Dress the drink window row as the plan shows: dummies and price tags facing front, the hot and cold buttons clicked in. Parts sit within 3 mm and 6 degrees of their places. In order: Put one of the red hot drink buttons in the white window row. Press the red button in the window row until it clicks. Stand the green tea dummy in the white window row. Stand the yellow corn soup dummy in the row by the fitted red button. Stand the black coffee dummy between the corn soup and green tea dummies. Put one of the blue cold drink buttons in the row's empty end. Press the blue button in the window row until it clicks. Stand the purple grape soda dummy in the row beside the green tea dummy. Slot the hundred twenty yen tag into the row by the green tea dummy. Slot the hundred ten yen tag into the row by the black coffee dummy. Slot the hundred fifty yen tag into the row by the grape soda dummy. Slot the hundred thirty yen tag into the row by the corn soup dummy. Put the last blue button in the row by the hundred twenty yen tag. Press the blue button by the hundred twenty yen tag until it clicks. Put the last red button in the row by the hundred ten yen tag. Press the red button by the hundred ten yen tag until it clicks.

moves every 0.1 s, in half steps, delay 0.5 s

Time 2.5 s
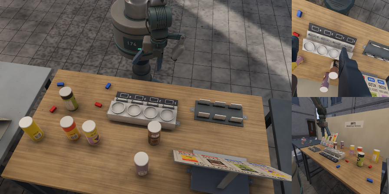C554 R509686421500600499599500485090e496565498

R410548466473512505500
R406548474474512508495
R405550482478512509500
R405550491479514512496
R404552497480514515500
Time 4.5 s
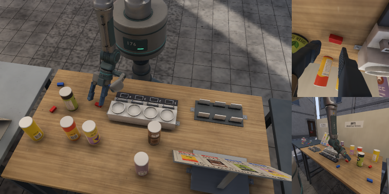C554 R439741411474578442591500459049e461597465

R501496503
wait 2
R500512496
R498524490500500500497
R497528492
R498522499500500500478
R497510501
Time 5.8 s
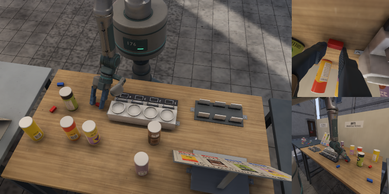C554 R438747409474578442591500459035e460602462

R500500504
R502486505
R507468512500498500500
R524454529500494500500
R540454547500490500500
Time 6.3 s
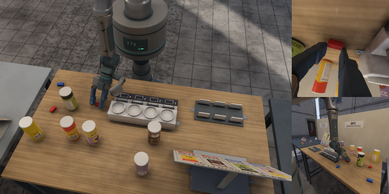C554 R437747409474577442591500459034e460603462

R555460557500486500500
R568468558500484500500
R580482546500484500500
R588496528500482500500
R588512511500484500500
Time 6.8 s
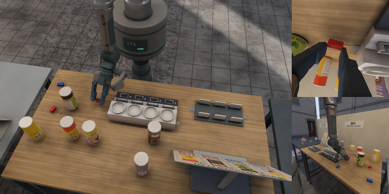C554 R441740413476577441592500462034e461597465

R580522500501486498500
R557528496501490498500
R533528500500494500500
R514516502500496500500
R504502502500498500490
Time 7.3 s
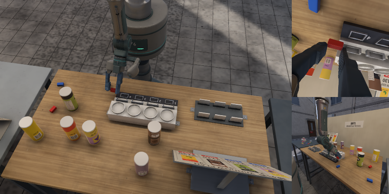C554 R461735425485577439597500476034e471590468

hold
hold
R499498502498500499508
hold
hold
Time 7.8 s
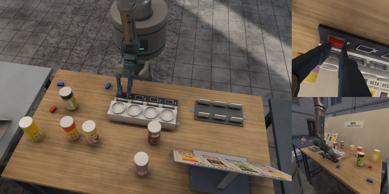C554 R472741424489578438598500483025e480596462

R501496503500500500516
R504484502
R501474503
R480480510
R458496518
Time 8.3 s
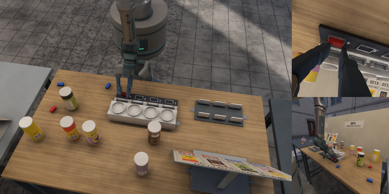C554 R472741424489577438599500483027e479596462

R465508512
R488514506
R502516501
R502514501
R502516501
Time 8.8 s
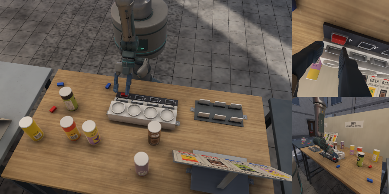C554 R469738425489578438598500483043e478593465

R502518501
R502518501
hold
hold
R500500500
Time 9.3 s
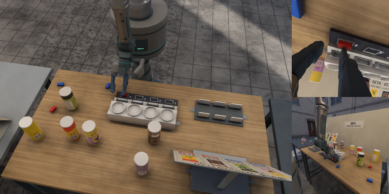C554 R466741426489577437598500483043e473596463

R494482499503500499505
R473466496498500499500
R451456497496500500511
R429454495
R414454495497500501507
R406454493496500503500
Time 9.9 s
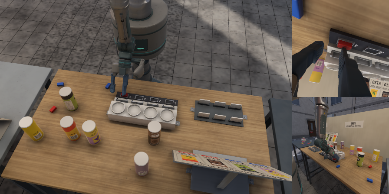C554 R466740425489578438599500483043e473594464

R406454493495500502507
R404452492
R404452492496500500506
R405452491495498502500
R408454490496498503504
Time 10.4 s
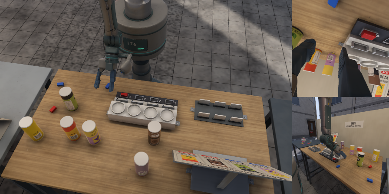C554 R449729424489576436599499483061e461586474

R422460492496500503500
R441468494
R470482497
R493492501
hold
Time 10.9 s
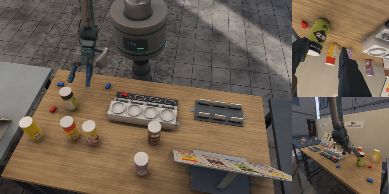C554 R422717421490573432599499484077e448580488

hold
R502498501
hold
R504498502
hold
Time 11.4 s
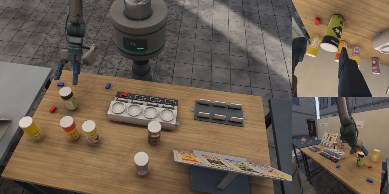C554 R411712420489572432599500484078e443578494

R504498502
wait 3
R500518482498500499500
R497538463
R495548454
R495542458
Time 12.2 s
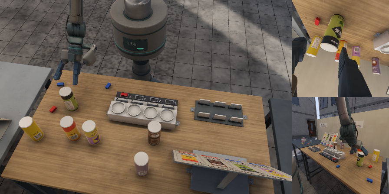C554 R411712420489572432599500484078e443578494

R496530471
R497518483497500501480
R496508494
R496502500500500500500
hold
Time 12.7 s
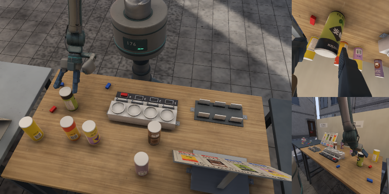C554 R410721412490572431599499484078e441585487

hold
hold
R504496502500500500496
hold
hold
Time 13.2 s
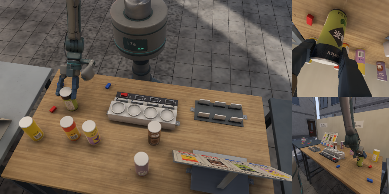C554 R408725409490571431599499484061e438591482

hold
hold
hold
R501496503
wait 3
R508478502
R518458500500498500500
R544448496500492500500
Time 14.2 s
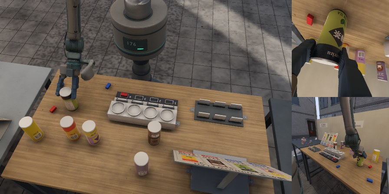C554 R408725409490571431599499484060e438590483

R570450493500486500500
R587454490500484500500
R595456487500482500500
R598456484500480500500
R600456481500480500500
R602460482500480500500
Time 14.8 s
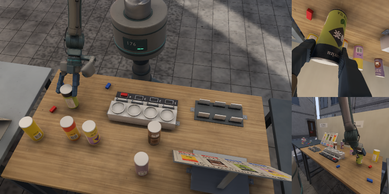C554 R413718408491571431599499487060e443585485

R604464485500480500500
R608468487498480499500
R609474489498478499500
R610482492501478498500
R610488492501478498500
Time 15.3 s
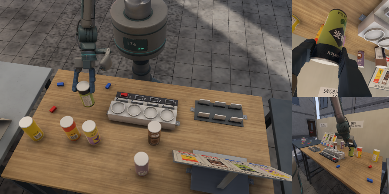C554 R437706404502572430600500503060e457575489

R611494495500480500500
R611502495498480499500
R609508494498478499500
R606512490500478500500
R601512488501480498500
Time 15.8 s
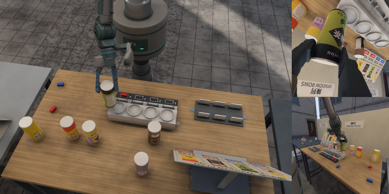C554 R466699400515572432598500522060e471570490

R591514490501482498500
R564520495498486499500
R536522499498492499500
R513514502
hold
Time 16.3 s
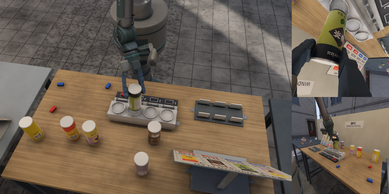C554 R496700397528572436591501540060e482571487

hold
hold
hold
hold
hold
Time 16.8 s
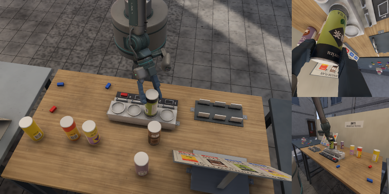C554 R512705395534572439587500550060e488576481

R496498503
hold
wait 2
R497502501501500498500
R495506502500502496500
R496510503500502496500
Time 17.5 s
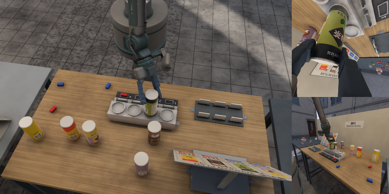C554 R511706395534572439587500550060e488576481

R498512504
R499512502
R499510502
R499504502
hold
hold
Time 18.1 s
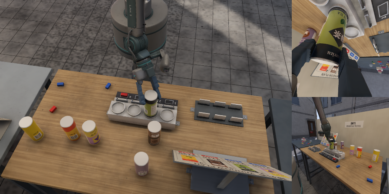C554 R511707395536571439587498549060e487577479

R499498502500500500511
hold
hold
hold
hold
hold
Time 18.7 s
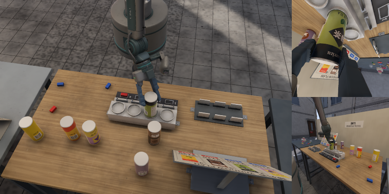C554 R511710395536571439587498549060e487579477

R500498504
R504498506
R499486515
R488464530
R477452540
R474452541
R468462529
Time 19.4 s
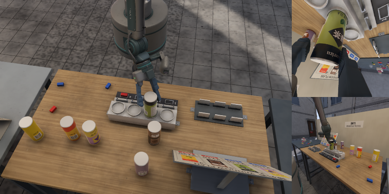C554 R511710395536571440587498549071e487579477

R456474513
R445484499
R439492489502502501500
R432494479502502501503
R425494471
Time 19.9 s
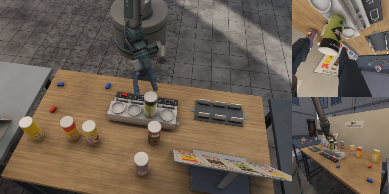C554 R505700404536571439587498549071e484570489

R414496466499502502504
R408498465
R404502468499502502500
R403504472501502503500
R401508475501504503500
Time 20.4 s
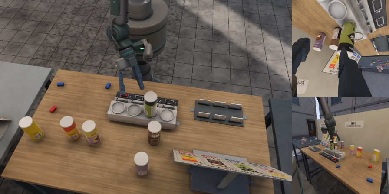C554 R490698400535572440588497548071e478570489

R402512478501504503500
R402516483503504504503
R403518485503504504500
R404520488503504504500
R407524491503502504500
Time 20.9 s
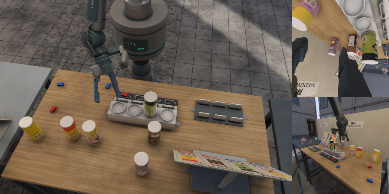C554 R464699391534572440588498547075e465575485

R413524492503502504500
R421522489
R431520487500504504500
R438518486
R456512490501502503500
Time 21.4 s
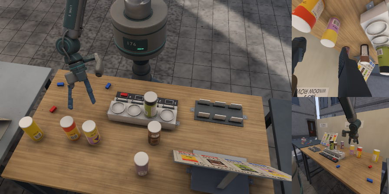C554 R437704387531575441589499545078e451584481

R481504498
hold
hold
hold
R502498501
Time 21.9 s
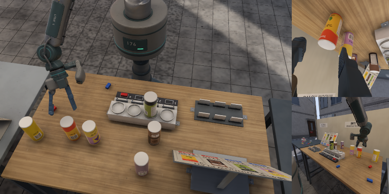C554 R416711383528577442590500544078e438596477

R504498502
hold
R505496503
R504496502
hold
R503502499
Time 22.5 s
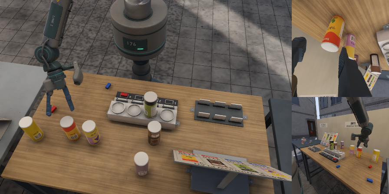C554 R415712383528577442590500543078e438596477

R511520485
R518540471
R522548464
R521546466498500499500
R515534474
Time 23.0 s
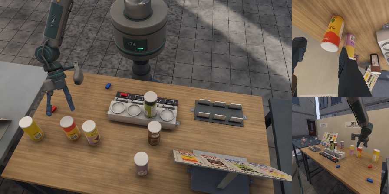C554 R416711383528577442590500543078e438596477

R508522484500502500480
R503508493
R499500497
hold
hold
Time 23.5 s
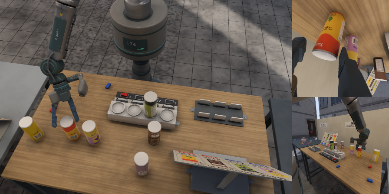C554 R420723375528576442590500543078e439605470

R504496502498500499496
hold
hold
hold
R502470505500502500500
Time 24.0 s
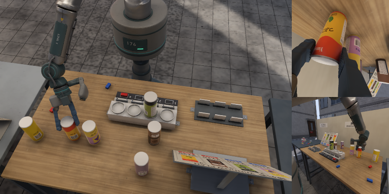C554 R419725373528577442590500543061e438608468

R501442512502506501500
R505422527502514501500
R509416537500522500500
R513418542503528499500
R519430540504532497500
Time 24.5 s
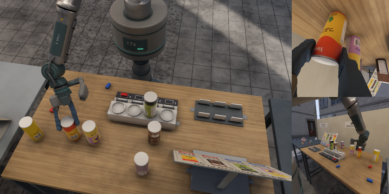C554 R420725373528576441591499542061e438609468

R523446531503534499500
R526460521503534499500
R530474512504534497500
R532482508504536497500
R531490504503536499500
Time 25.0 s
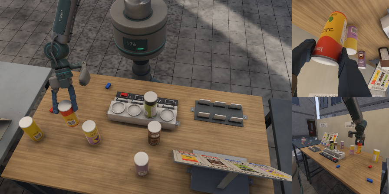C554 R421704380517577438597499524061e445590478

R533494500503536499500
R536500499503534499500
R538502500503534499500
R540508499502536501500
R544510501502536501500
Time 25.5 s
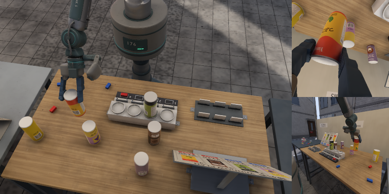C554 R428696384497578438599497490061e458578485

R547512502500534500500
R548512507500534500500
R549512512499534502500
R551510518501534503500
R552510525500536504500
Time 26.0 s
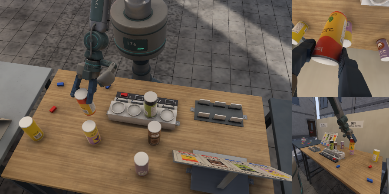C554 R438697383477580444591497458061e469576483

R553510529500536504500
R553510534499534506500
R550510535499530506500
R536516528500522504500
R520518518499512502500
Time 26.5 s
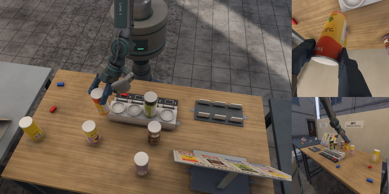C554 R451701385459579455572498430061e481578479

R506512510500506500500
hold
hold
hold
hold
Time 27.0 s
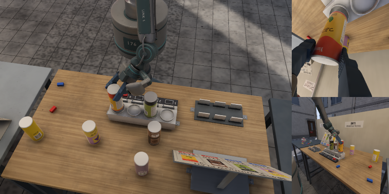C554 R464705393444577468551500414061e493581475

hold
hold
R496498503
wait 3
R496504503
R495512502498502499500
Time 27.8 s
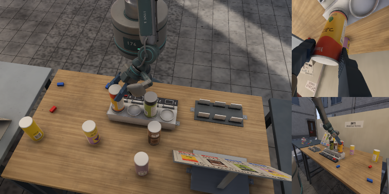C554 R464706393444577468549500413061e494582474

R497516501
R499512502
R501506503
R498500504
hold
hold
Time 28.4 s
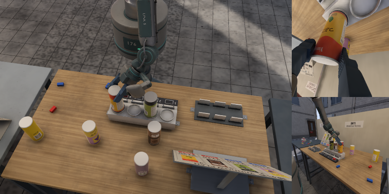C554 R463708393444577468549500413061e494583473

R499498502500500500510
hold
hold
hold
hold
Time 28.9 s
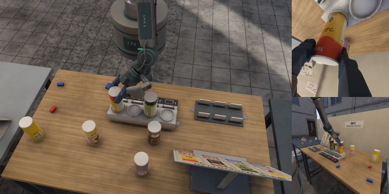C554 R463710393444577468549499413061e494584472

R500498500
R504494500
R520472509
R533450520
R537446524
R533454515500502500500
R531466486500504500500
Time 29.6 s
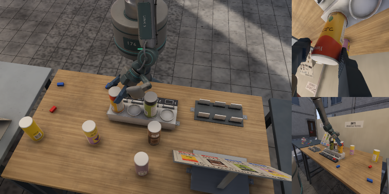C554 R463710393444577468549500413071e494584472

R531474457497506501503
R536484433498510499500
R544486421499512497500
R551492420500512496500
R558494428500510496500
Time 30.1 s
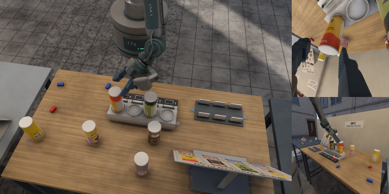C554 R471700397444576468548499412071e498578479

R565498438502510492500
R568500446503508488503
R574506451504504486500
R580514458507502486504
R577530468507502486500
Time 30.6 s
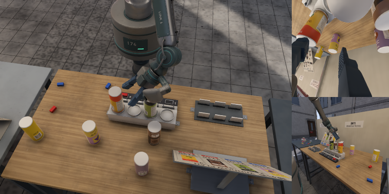C554 R483695378442577474540498408074e504588470

R568544477505500485500
R545552488502498490500
R522552495501498494500
R507532499
R499508502
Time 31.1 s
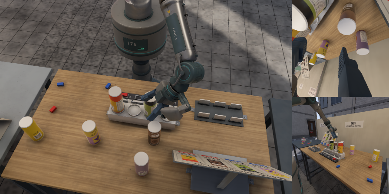C554 R503697363449584482533500406078e512605460

hold
hold
R498498504
hold
R491510500
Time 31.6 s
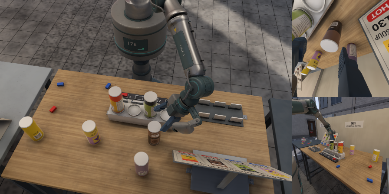C554 R514710359455588485533500406078e516619454

R479534497
R470550493
R468554492
R471544495497500501500
R480530500
R487516505500500500480
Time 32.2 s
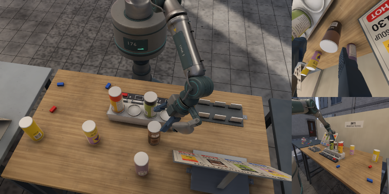C554 R513711359456588484533500406078e516619454

R492506507500500500500
hold
hold
hold
R498496504
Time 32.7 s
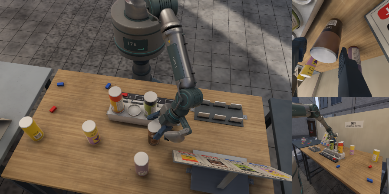C554 R506725357455588484533500406078e513627451

R498496504500500500495
hold
hold
R493480501500498500500
R486462496497496501500
